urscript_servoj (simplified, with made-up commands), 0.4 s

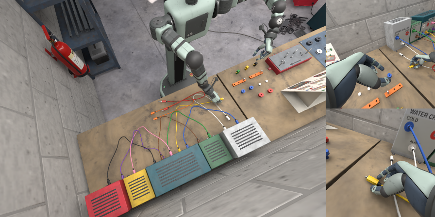R joints 96 -11 17 93 -3 46 23, 500 45 15, 11 56 -82, 99 -12 5, 12, tips 13 22 104, 13 57 106, 5 36 62, -8 34 55. L joints 96 97 87 123 44 -13 -50, 415 292 251, -5 -59 -81, -100 9 -1, 12, tips 12 -22 104, 13 -57 105, 6 -36 62, -8 -34 55. Torso joints 794. Base. Camera 775 -458 1092, -35 8 -93, 42 90 -8
right: servoj([1.6758, -0.1992, 0.3009, 1.6310, -0.0489, 0.8072, 0.3992])
right: rq_move(216)
right: set_thumb([0.013, 0.022, 0.104])
right: set_index([0.013, 0.057, 0.106])
right: set_middle([0.005, 0.036, 0.062])
right: set_ring([-0.008, 0.034, 0.055])
left: servoj([1.6740, 1.6866, 1.5171, 2.1530, 0.7604, -0.2249, -0.8680])
left: rq_move(216)
left: set_thumb([0.012, -0.022, 0.104])
left: set_index([0.013, -0.057, 0.105])
left: set_middle([0.006, -0.036, 0.062])
left: set_ring([-0.008, -0.034, 0.055])
set_torso([0.794])
set_base([0.000, 0.000, 0.0000])

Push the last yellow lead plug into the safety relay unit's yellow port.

right: servoj([1.6397, -0.1808, 0.3177, 1.5965, -0.0505, 0.7995, 0.3619])
right: rq_move(243)
right: set_thumb([0.013, 0.027, 0.104])
right: set_index([0.013, 0.049, 0.106])
right: set_middle([0.005, 0.037, 0.062])
left: servoj([1.6697, 1.6840, 1.5115, 2.1482, 0.7533, -0.2238, -0.8728])
left: set_middle([0.006, -0.037, 0.062])
set_torso([0.795])
set_base([0.000, 0.000, 0.0005])
